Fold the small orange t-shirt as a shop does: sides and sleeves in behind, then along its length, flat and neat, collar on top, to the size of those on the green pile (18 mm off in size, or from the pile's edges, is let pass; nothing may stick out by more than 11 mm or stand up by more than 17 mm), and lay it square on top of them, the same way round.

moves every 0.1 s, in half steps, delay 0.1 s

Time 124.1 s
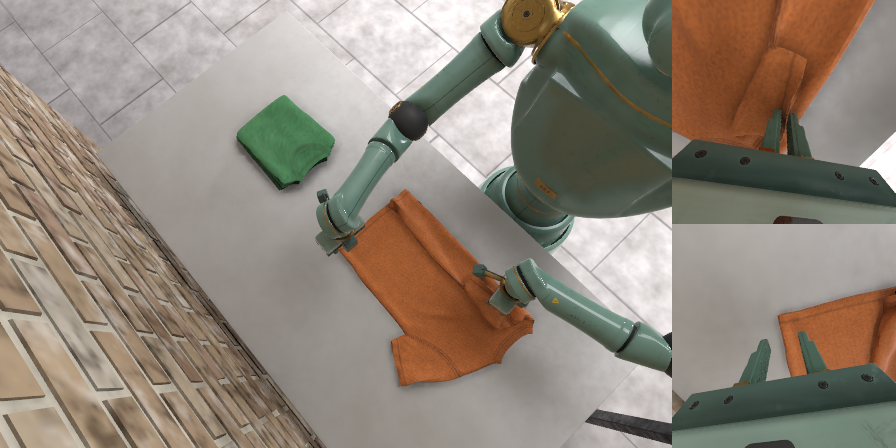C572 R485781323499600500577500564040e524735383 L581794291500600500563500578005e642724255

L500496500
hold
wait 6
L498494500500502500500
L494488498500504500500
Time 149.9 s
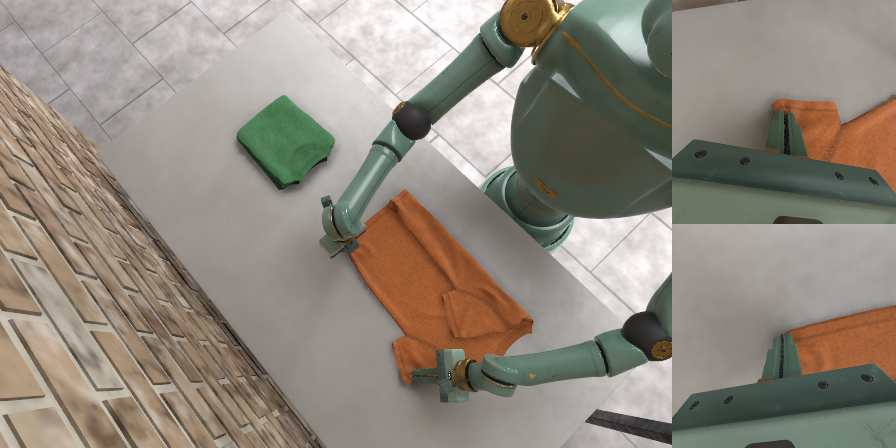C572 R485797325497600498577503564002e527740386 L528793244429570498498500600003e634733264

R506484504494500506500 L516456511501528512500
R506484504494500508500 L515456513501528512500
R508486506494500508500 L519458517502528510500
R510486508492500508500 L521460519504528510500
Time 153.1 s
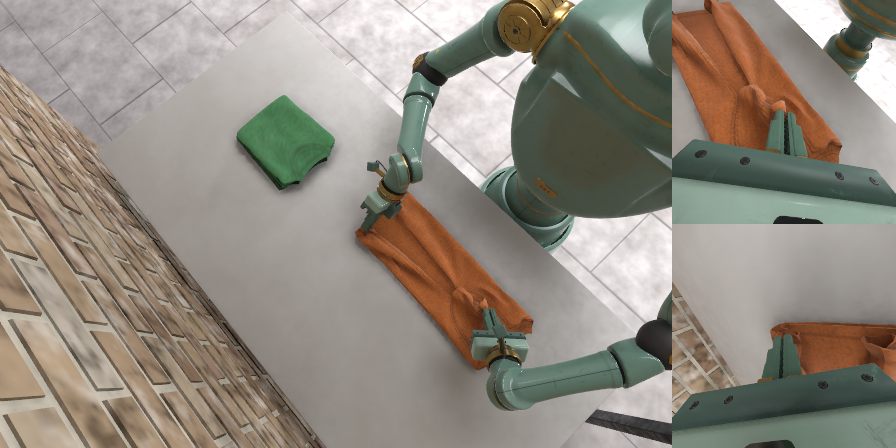C572 R499792337457581460563559551002e542753428 L572783281505566575600500493003e637730260

R502510502494500506500 L510534508490522502500
R502508502496500506500 L506528504492518502500
R502506502496500504500 L504520504494514500500
L502510502496506500500
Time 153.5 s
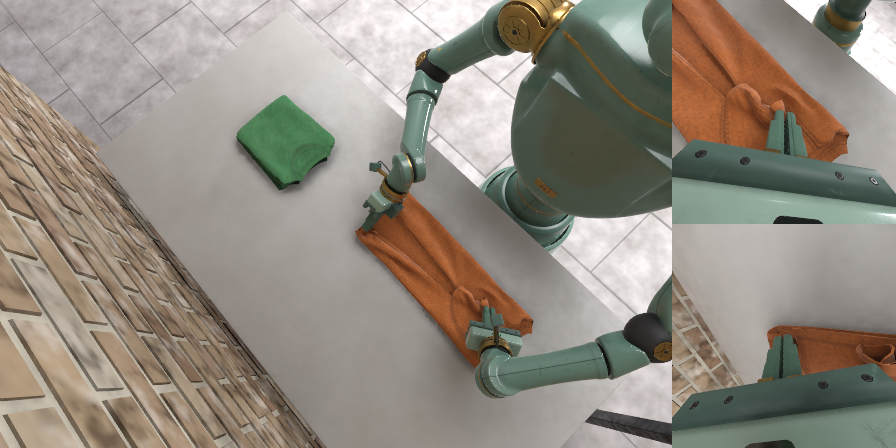C572 R500795337453577457560563548002e544753431 L574790282516571569597500477003e632732264

R500500500
hold
hold
L502500500
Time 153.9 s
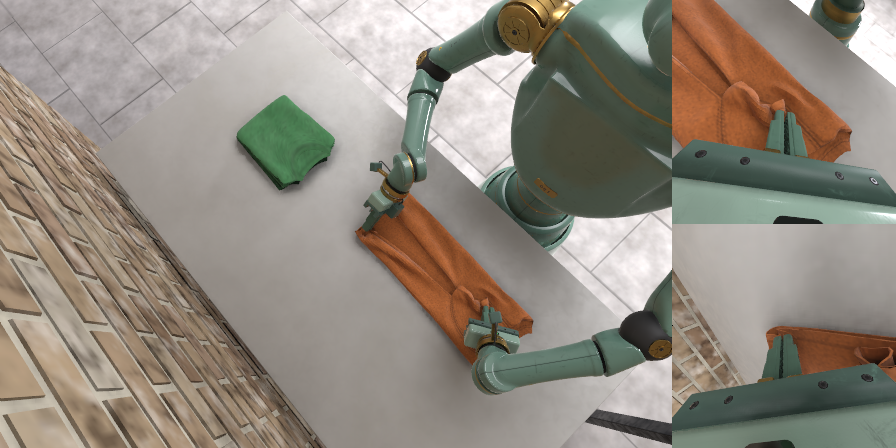C572 R500795337453576456560564548002e544753431 L574792283518572567597500474003e631732264

L504502500
L504504500
hold
L504502500
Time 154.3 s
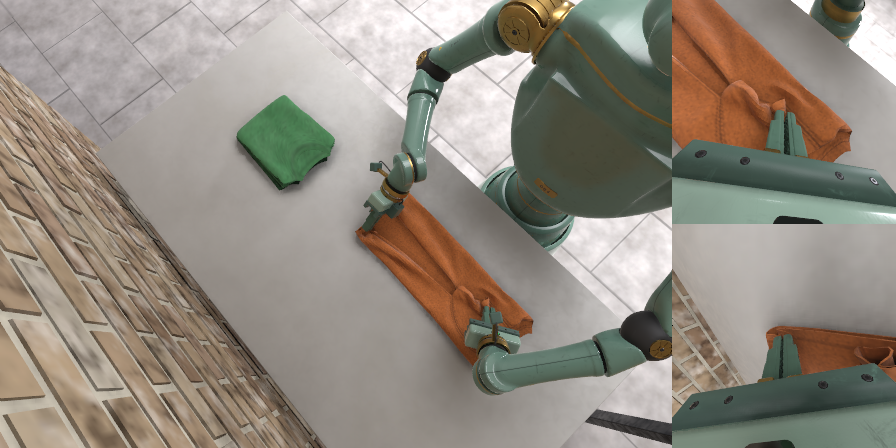C572 R500795337453576456560564548002e544753431 L575792282518572567597500474003e632732264

L504502500
hold
hold
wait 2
R500498500500500500514 L502500502500500500519
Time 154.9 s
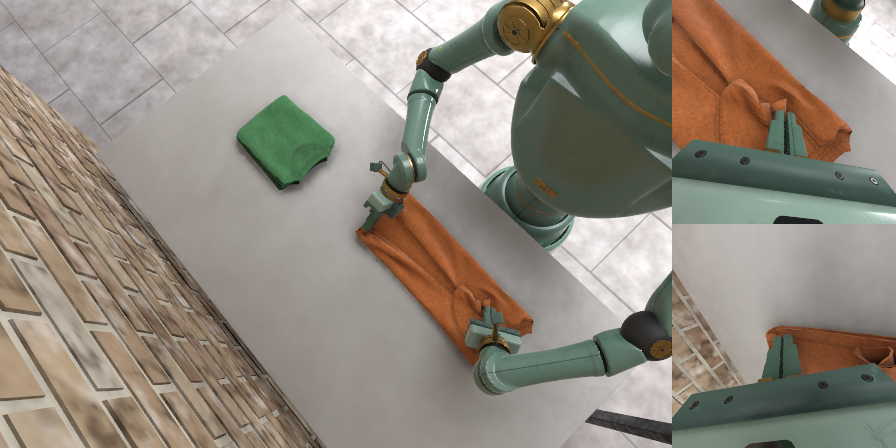C572 R500795337453576456560564548002e544753431 L575793282518572567597500474003e632733264

hold
hold
hold
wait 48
R493500516 L508494496
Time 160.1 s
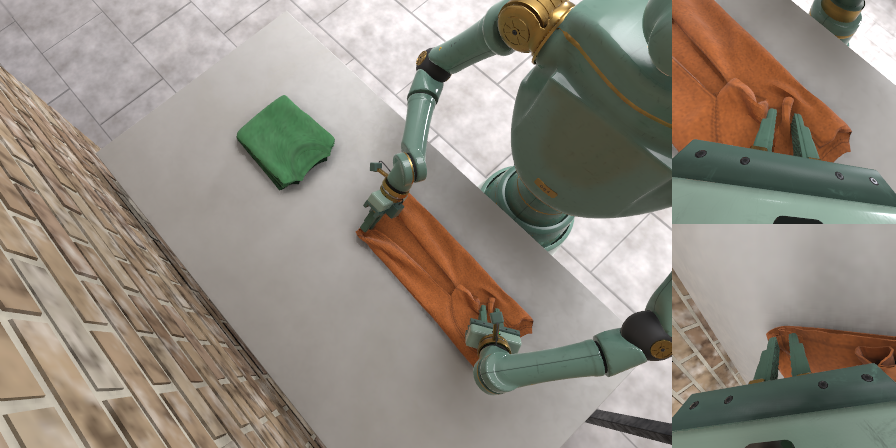C572 R500795337453576456560564548016e544753431 L575793283518572567597500474022e632733264

R487498529502500500504 L516490493500500500503
R482494539504500498500e493484528 L520482489496496500500
R482488539506500494505 L519474487492492500500
R484472535510500488500 L515464483486486499500
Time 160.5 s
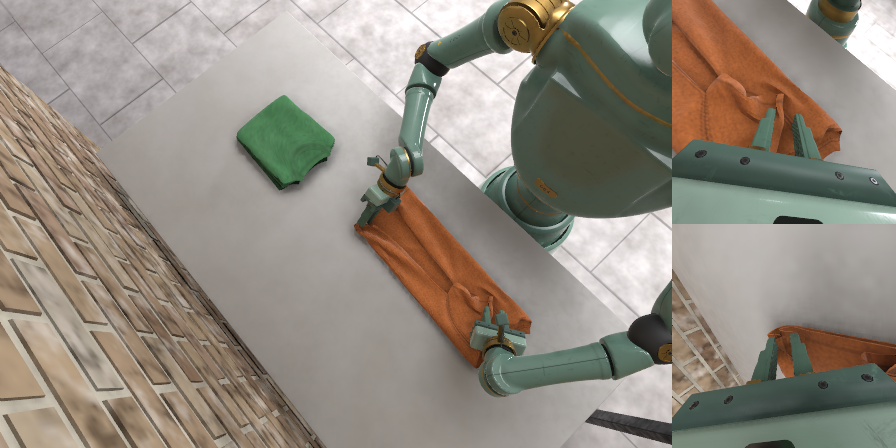C572 R498794342453577457560563548019e543751435 L578791281517573566597500475025e636732262

R489456530515500485505 L511456480482482499504
R493442522517500483500 L507448482480480499500
R497438518515500483504 L505446486480478499504
R501442512513500483500 L500448490482476499500
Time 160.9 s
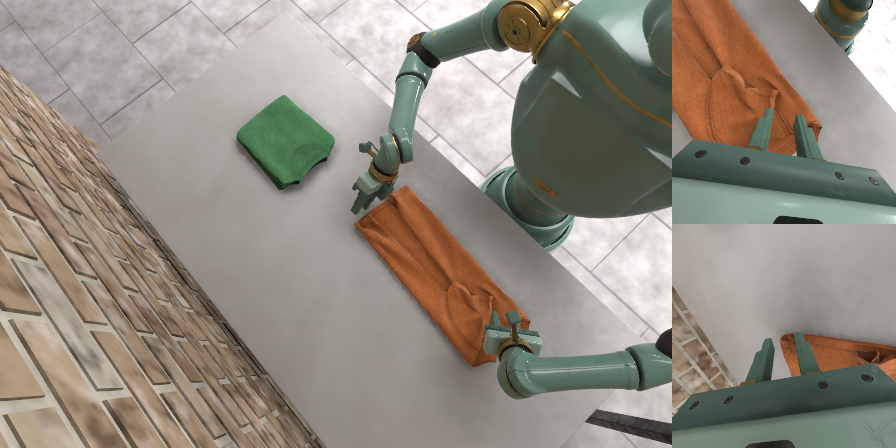C572 R495786349461585464566553554029e537746437 L580782277510581558599497487029e646728256

R506448508509498482504 L498454494484476499504
R508452506507498482500 L496456498488474499500
R510454506505498482505 L496456500488472497505
R512454505503498482500 L494456500488472497500
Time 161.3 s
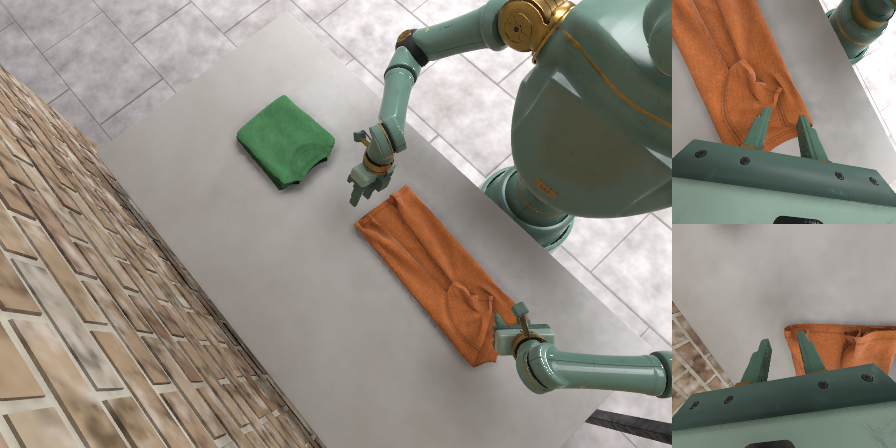C572 R496775351472591470571541557037e529741435 L580772276500587549600496506037e652722251

R514454505503498482504 L494458500488474497504
R514456503503496480500 L494458500488474499500
R514458503503496480504e474474491 L492460502488472499504
R516458503503498482500e474474491 L492460504488472497500
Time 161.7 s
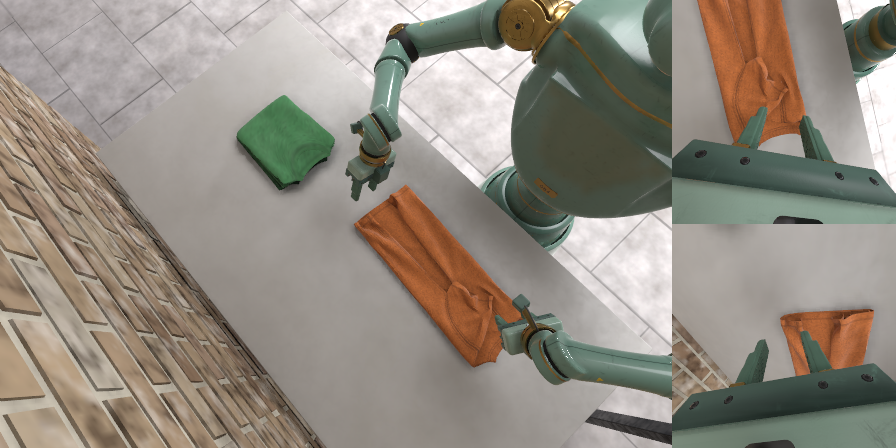C572 R498766352485594471575530559046e523735435 L578763276493591540597496526046e654717249

R518460501503498482505e474472491 L492462506488472497504
R520462499503498482500e474470491 L488462507488474497500
R520462499503498482503e476470491 L486462509488474499504
R520466499503498484500e480474491 L488466509490474500500
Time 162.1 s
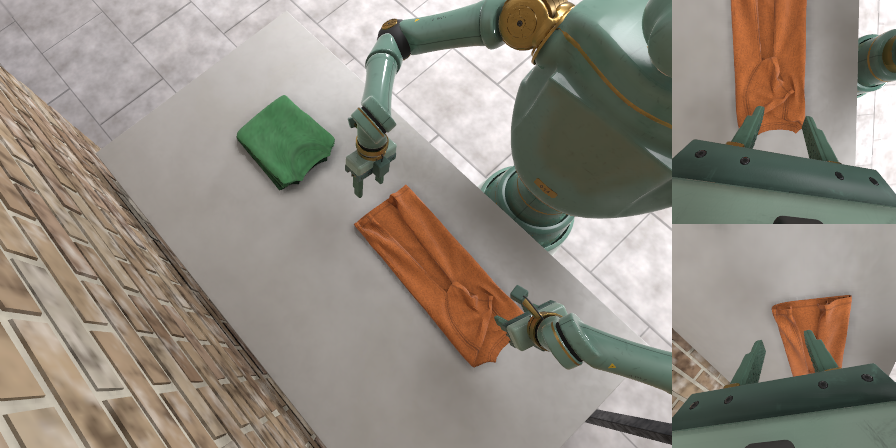C572 R502758352497596473577519561055e518729433 L576755277487595529589499545054e654712247

R518470497503498486500 L488470509490478500500
R516478497503498488500 L490478510492482498500
R512484497500498490500 L492486508494488498500
R508492498 L496492504498494500500
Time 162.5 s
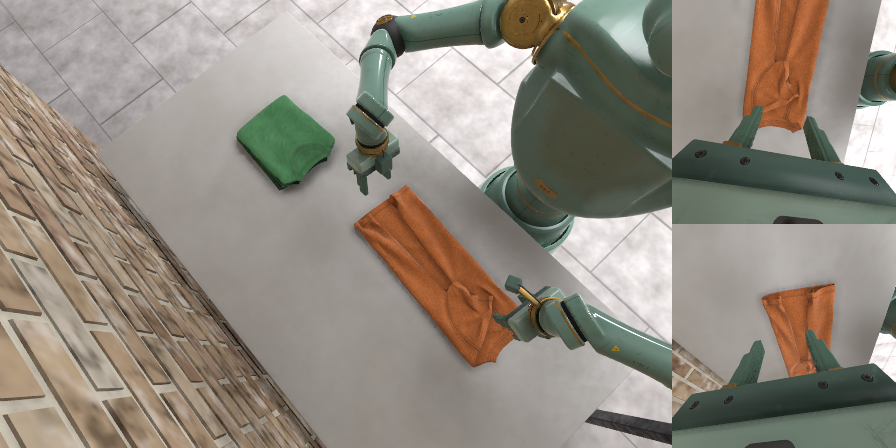C572 R506752351507596475578511562058e515724431 L573749278483597520580502559058e650707246

R504496500500500498503 L500496502
R502498500
hold
hold
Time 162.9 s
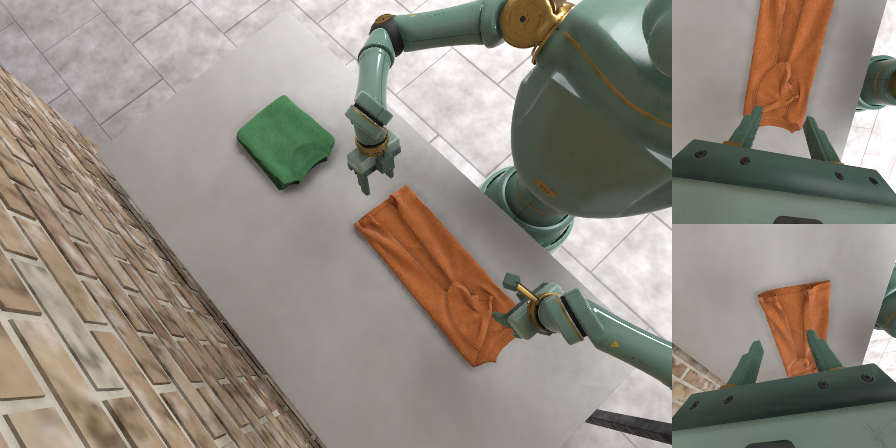C572 R507751351510596475578508562061e514723431 L573748279483597518579502562058e650706245

hold
B500497500
B500490500
B500479500
B500468500
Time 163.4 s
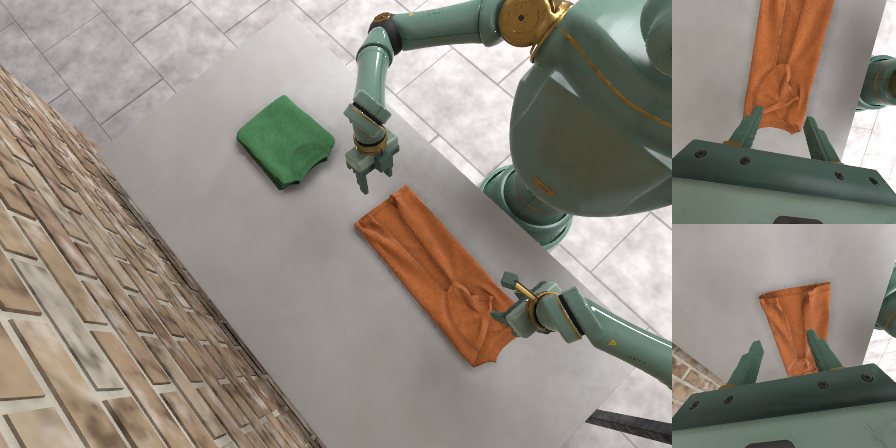C572 R505750352510596475578508563061e513723432 L571748280483597518579502561058e649706247

B500460500
B500453500
B500449500
B500447500
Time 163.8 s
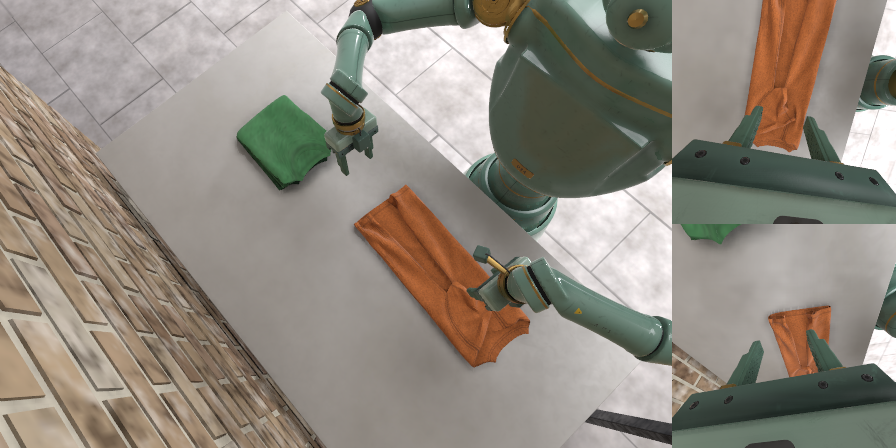C572 R493751365510596475578508563061e502723444 L559748294483597518579502561058e638706258

B500448500
B500452500
B500459500
B500468500
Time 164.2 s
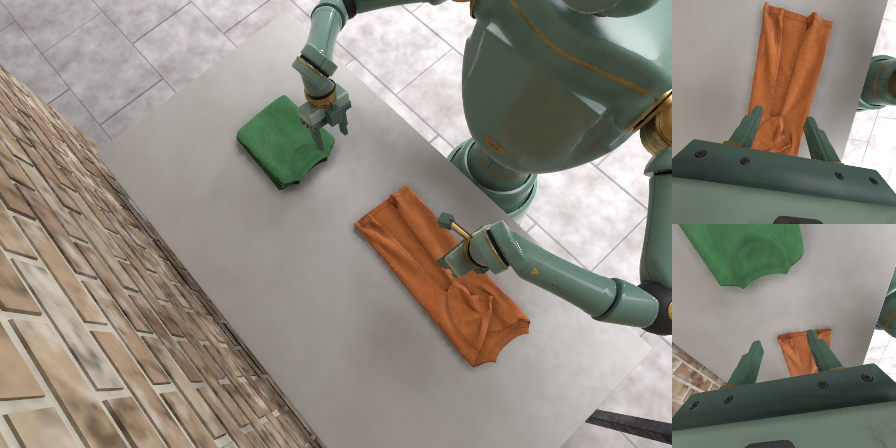C572 R478751381510596475578508562061e488723459 L545748309483597518579502561058e623706274

B500479500
B500490500
hold
hold
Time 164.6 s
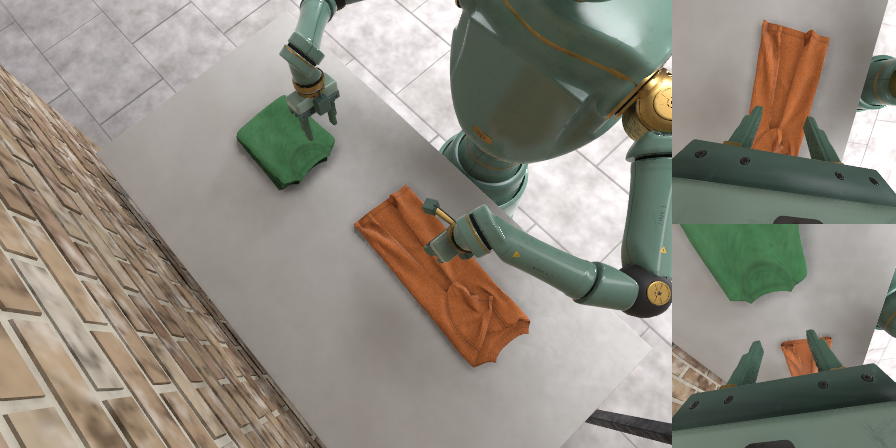C572 R473751386510596475578508562061e481723466 L540748315483597518579502561058e617706281

hold
hold
hold
hold
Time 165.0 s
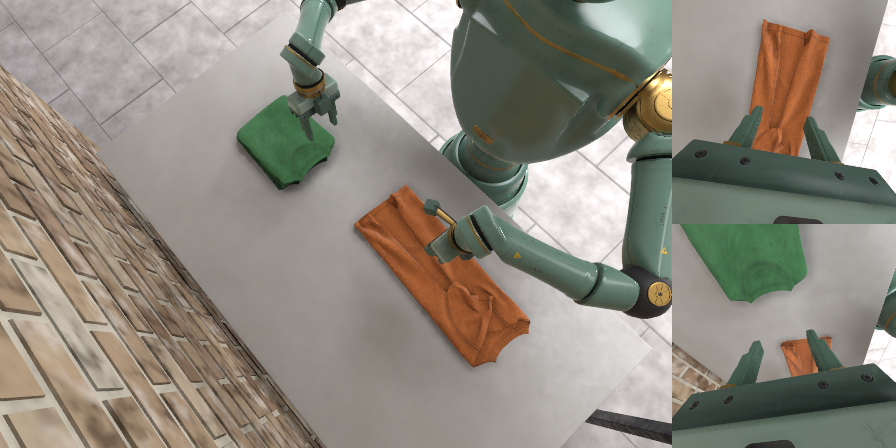C572 R474751386510596475578508562061e481723466 L540748314483597518579502561058e617706281

R512500497500508500500 L494502500498508500500
R524504495500516498497 L484506501496516502500
R536508494498526498500 L474510503494524502500
R544510490498530498500 L468514505494530502500
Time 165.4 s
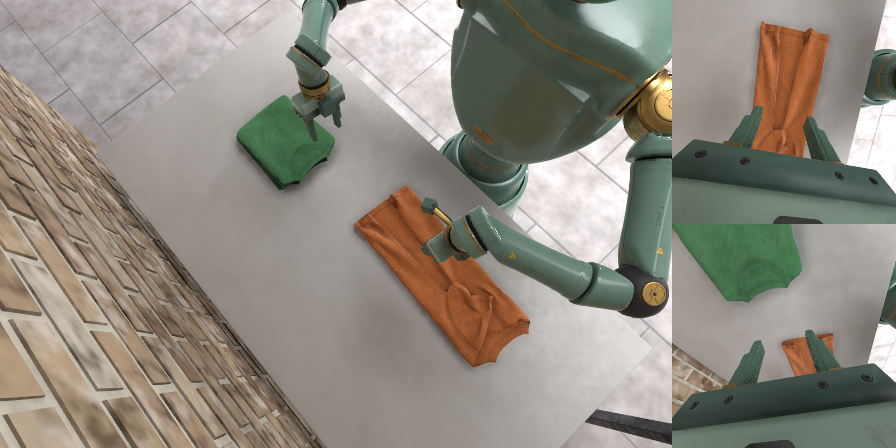C572 R477751385508596474582508556058e481723466 L538749314484597518583504555058e615706281

R547510488498534498500 L464516506492532502500
R547512488500534496500 L464516506492532504500
R545514488500534496500 L464518508492534504500
R545516488498534498500e509520486 L464518510492534504500
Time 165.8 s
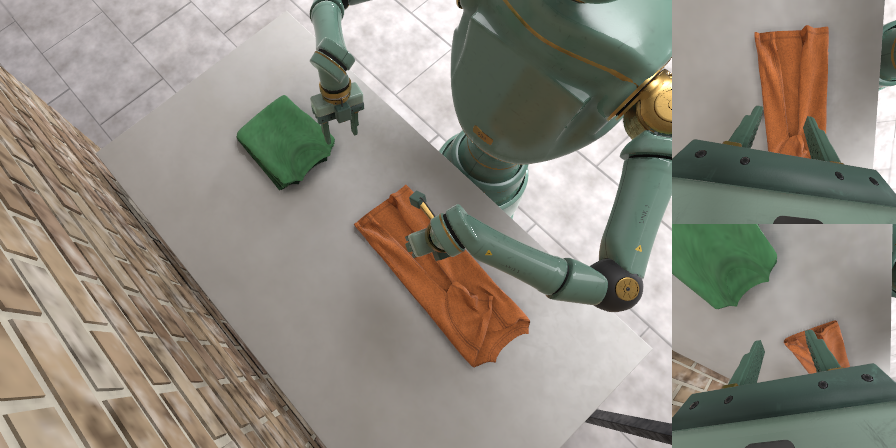C572 R486754383503596472594507534058e482725466 L530753315487598516594507534058e607709284

R543516488498536498500 L463520512492532502500
R543518486498536498497 L465520513492532502497
R541518484500534498500 L467520515492532504500
R539520484500534496500 L467522517492532504500
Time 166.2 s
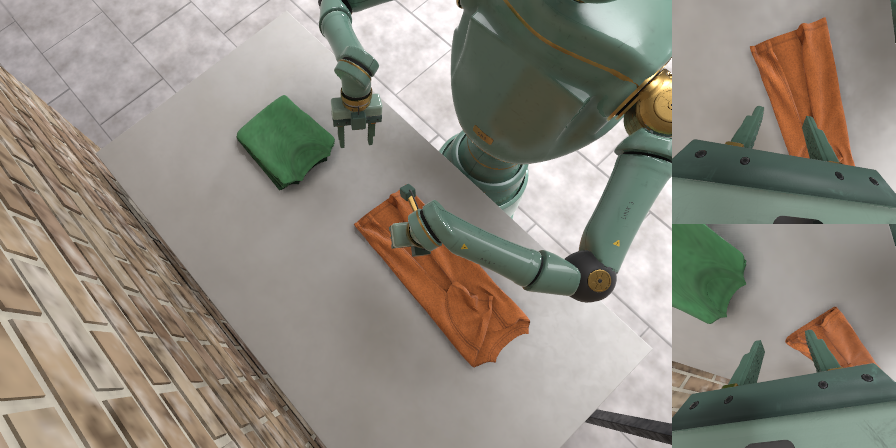C572 R495758380497596471599506509055e483729463 L523757318490598514599509510055e598712289

R537520486498534496500 L469522521492534504500
R537520486498534498500 L469522523492534504500
R537520484498534498500 L471522525492532502500
R533522481498534498500 L475526529494532502500
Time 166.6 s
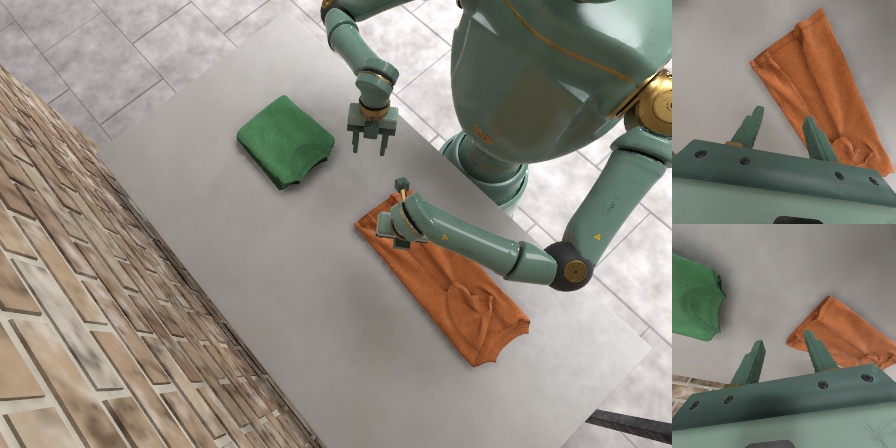C572 R503762376491596472599504484055e485733457 L516762322491599511598511485055e590715294

R533524481498534498500e518530465 L475526531494534500500
R533526481498532498497 L473526531494534500497
R531528481498532496500 L471528531492534500500
R531530481498534496500 L471530533492534498500
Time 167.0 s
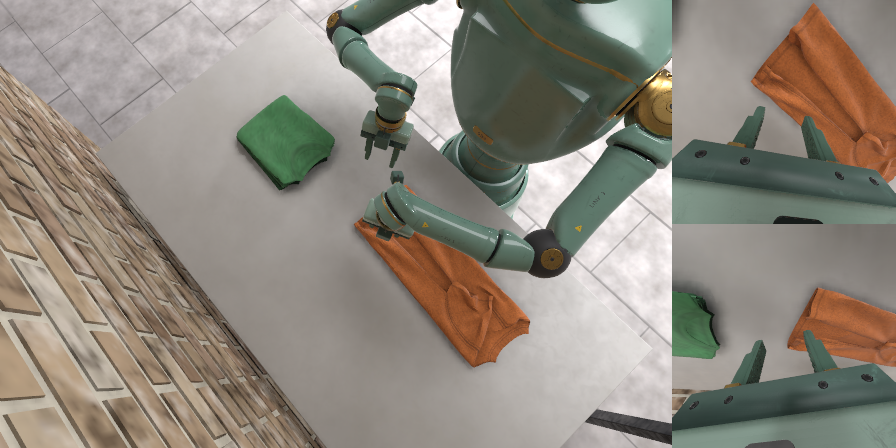C572 R509767372486595473592502461052e488738450 L510768328494599509592509461052e583718301

R531530481496532498500 L471532535492534498500
R531532481496532498500 L471532535494534500500
R529534481498532498500 L469534535494534500500
R527536481498532498500 L467534535494532500497
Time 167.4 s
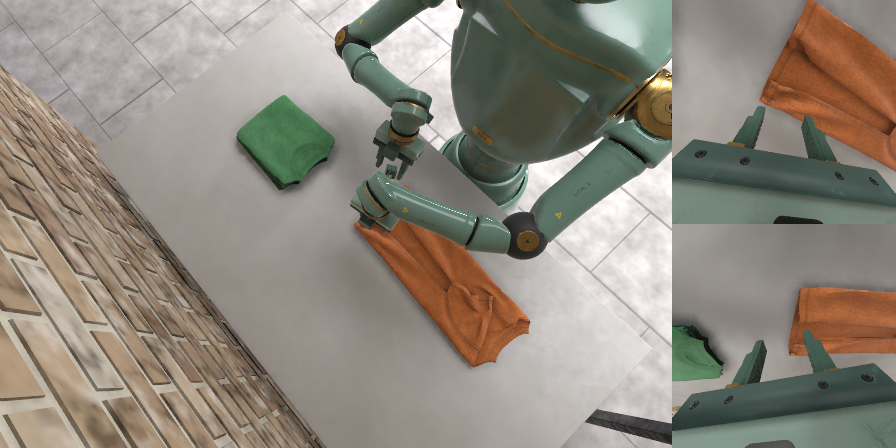C572 R515774368482595475580500440052e493744443 L504775335498600505579505439052e575720310

R523534483498530498500 L469532533494530500500
R521530485498526498500 L473528531494528500500
R517522487498522500500 L479522525494522500500
R512518491498516500500 L483516517496516500500
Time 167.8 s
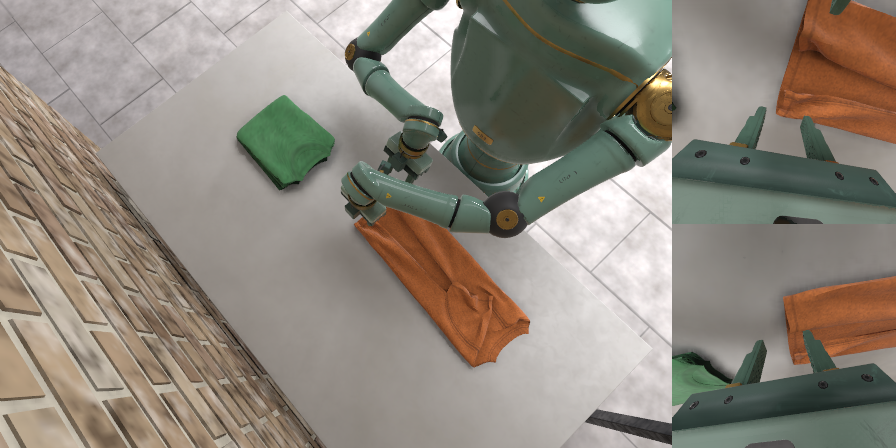C572 R520781364478595479566498425052e499749438 L498781342500600501564501423049e568721321

L490508508
L498502502
R502498500
hold
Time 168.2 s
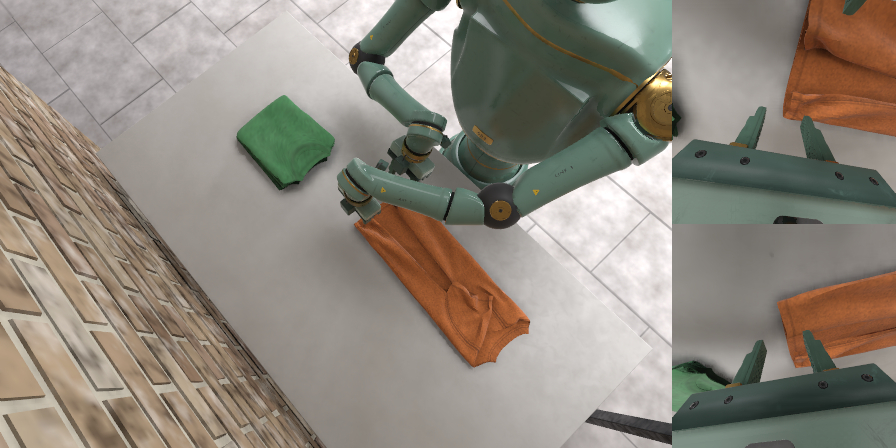C572 R521783364477595479562498421052e502751437 L496783344500600500560500420049e566721326

hold
hold
R500508500498500498496 L502508498498500500500
R498518498496500496492 L506516496496500498494
R496528498494500496500 L508526496494500496500
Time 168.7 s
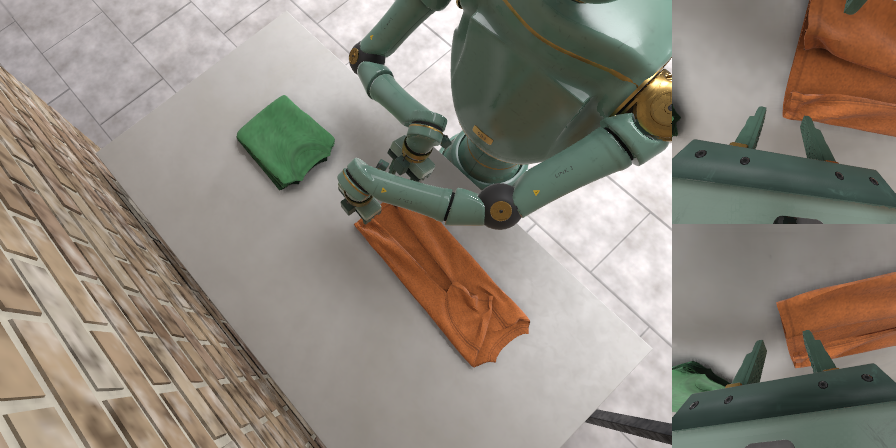C572 R521784363478595479562497421049e502751437 L496784343500600500560500420049e566722326

R496532498494498496500 L508532496494500494500
R498534498494498496500 L506536496494500494500
R500532498496498496500 L504534496
R502532500 L502532500
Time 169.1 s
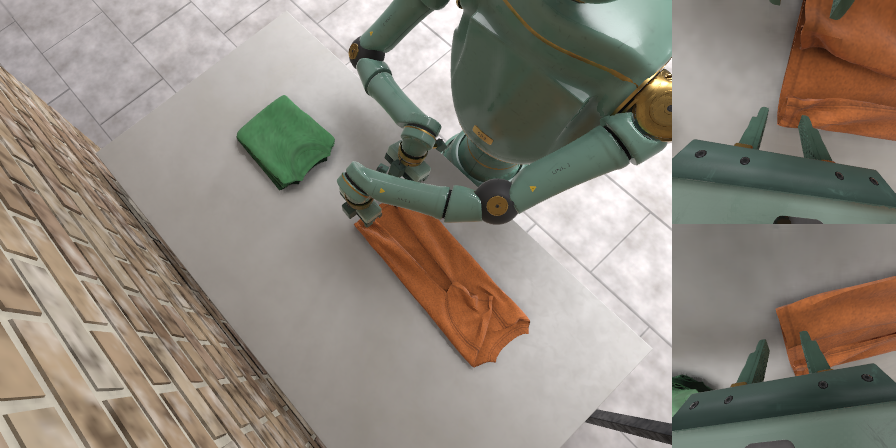C572 R520790363481595475562492422044e501751441 L498790342504600496560494420043e565723329

R502528500498500500497 L500528500
R502520502498500500497 L500522500
R502514502 L500516500
hold
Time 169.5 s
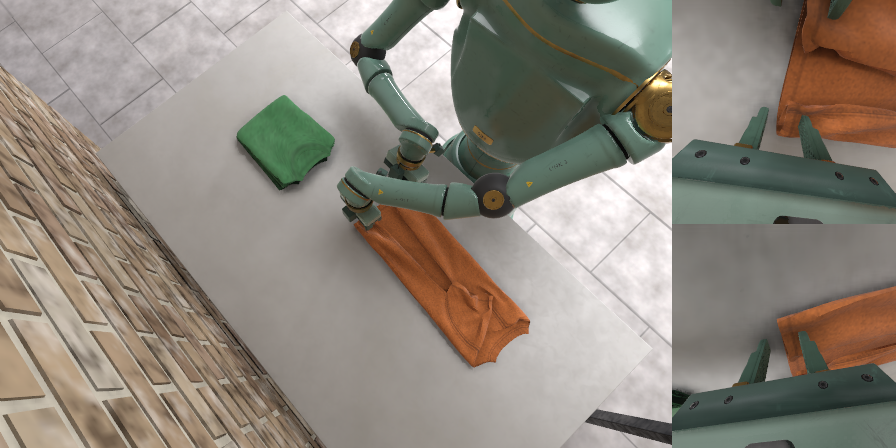C572 R520796363482595474562491422041e502752443 L498796342505600495560493420043e564725333

R500502500 L500502500
hold
hold
hold
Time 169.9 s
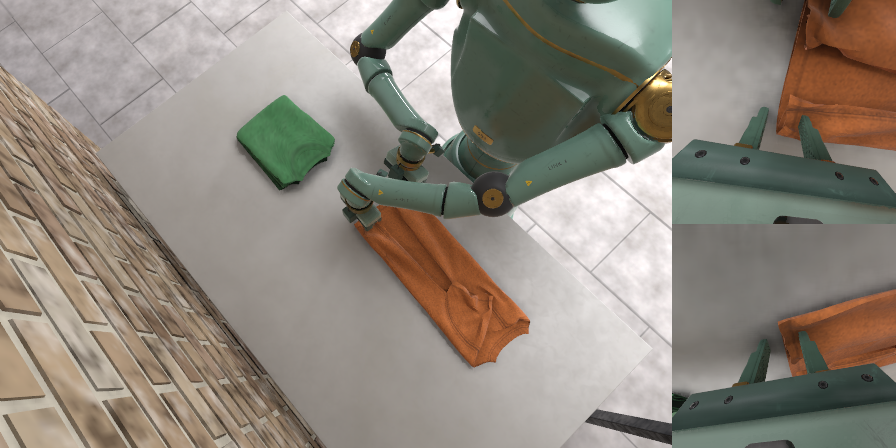C572 R520797363482595474562490423041e502752443 L498797342505600495560493420043e564725333

hold
R500502500 L500502500
R500504500
L502502500
R500506500 L500504500
L500504500
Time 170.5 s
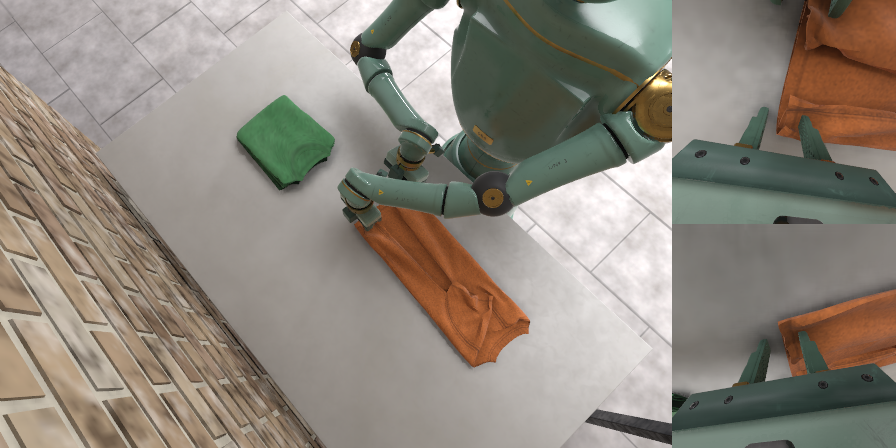C572 R520797363482595474562491423041e502752443 L498798342505600495560493420043e564725334

hold
hold
R502506498500500498496 L502502498500500500494
R504506496500500498491 L504502496500500500489
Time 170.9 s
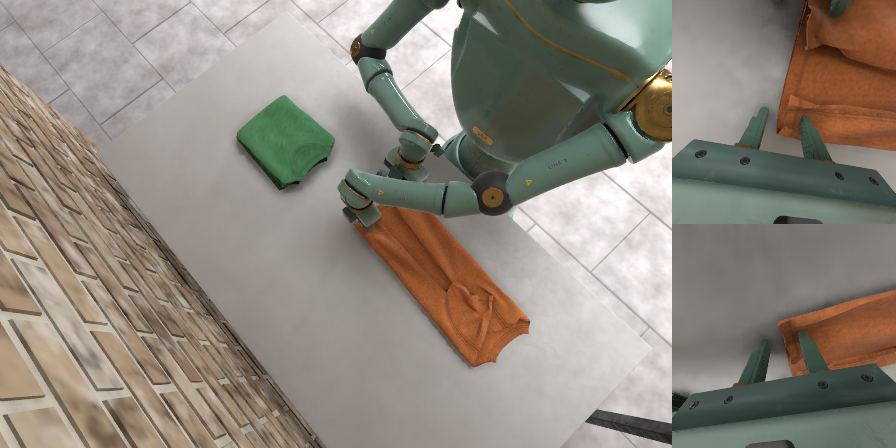C572 R520797363482595474563491422040e502752443 L498798342505600495560493420042e564725334

R506504492 L504502496
R506504492500500500495 L504502494500500500493
R506504492 L504502494
R506504494498500500495 L504504494500500500496
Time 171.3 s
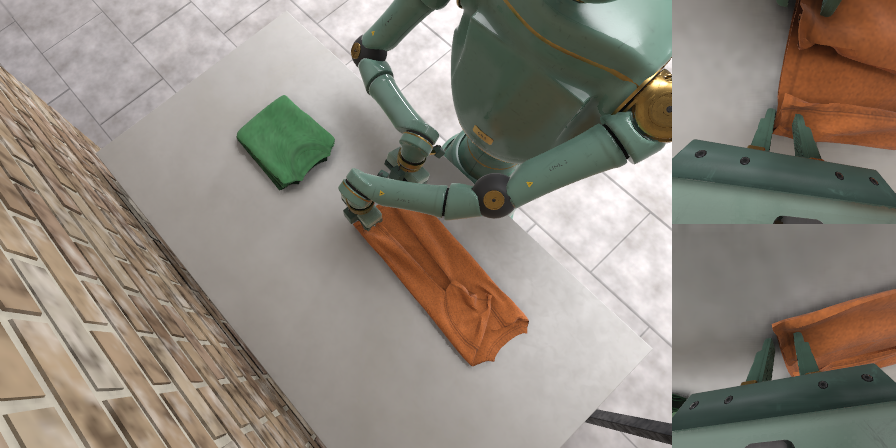C572 R521797362482595474562491422028e503752442 L499798341505600494560493420025e565725333

R506504494 L504504494
R504504496500500500493 L504502494502500500495
R504504494 L506502494
R504504496502500500496 L506504494500500500495
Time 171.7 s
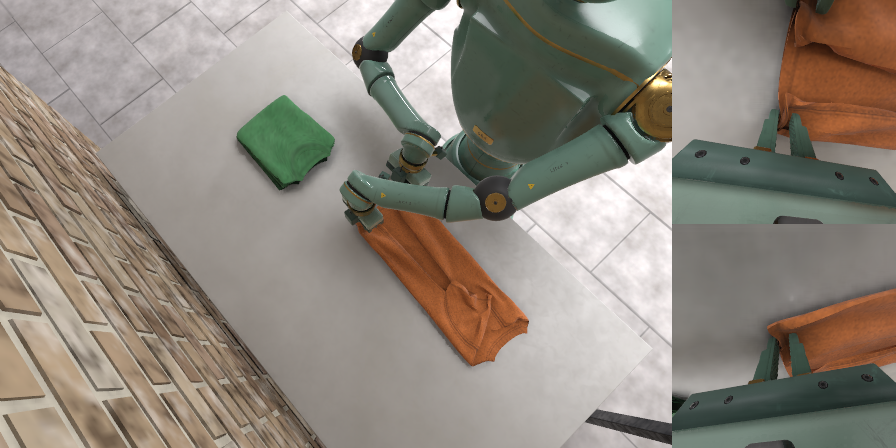C572 R522797361482595474562490422016e504752442 L499797340505600495560493420017e566725331

R504504496
R504504496 L504504494
hold
hold
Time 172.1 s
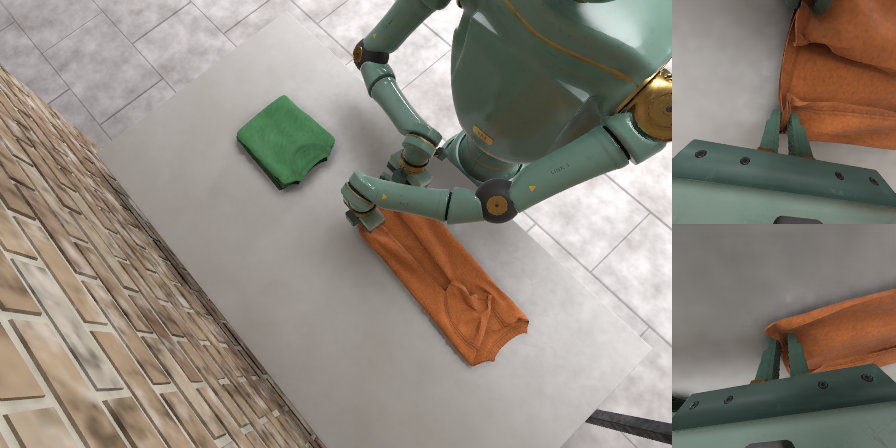C572 R522797360482595474562491422013e504753440 L500798340504600495560493420012e566726330

R502504498
hold
R502504498500500500494 L502504498500500500494
R500504500500500500494 L502504498500500500494
hold
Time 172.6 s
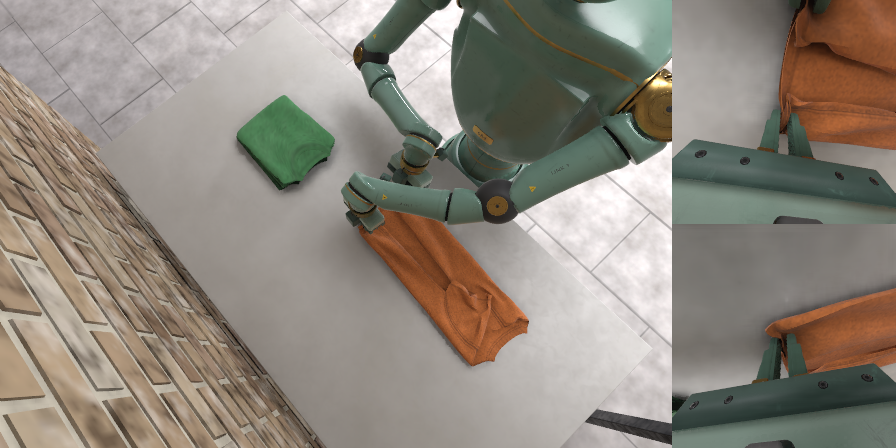C572 R523797360482595474562491422006e504753440 L500797340504600495560493420008e567726330

hold
hold
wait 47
R504496496502500500500 L504494496502500500500
R508486490504500502500 L510484490504498502500
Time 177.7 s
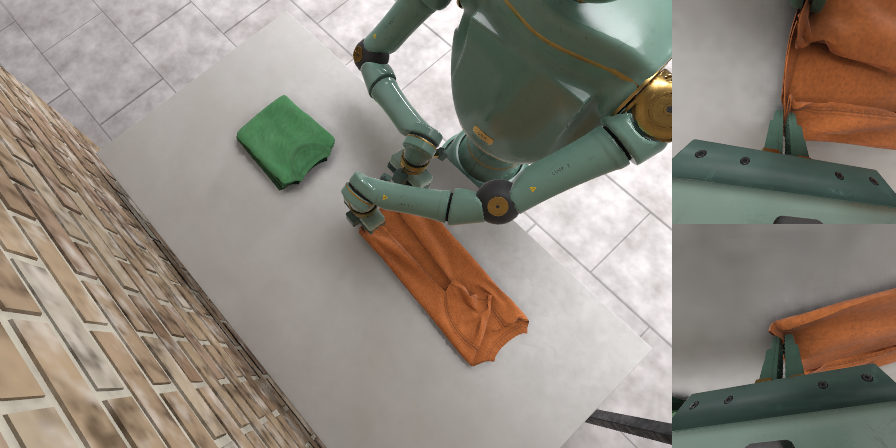C572 R523797360482595474562491422005e504753440 L500797340504600495560493420005e567726330

R513474483 L515472481
R519464477504502504495 L519462477504498504500
R521460475 L521456477
R521460475 L521458475
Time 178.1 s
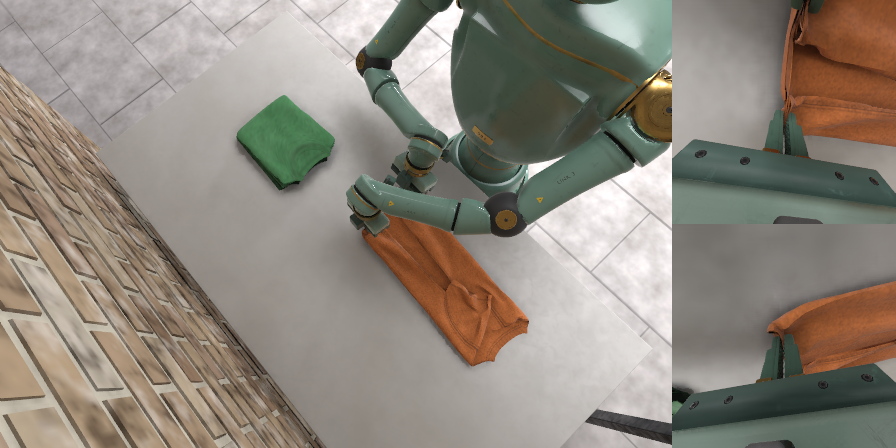C572 R525792357480595476562493422003e507754435 L502792336502600497561496421005e571726322

R521460475502500502500 L521460475502500502500
R521460475 L521460475
R523462473502500502500 L523460473
R523462473 L523460473500500500500
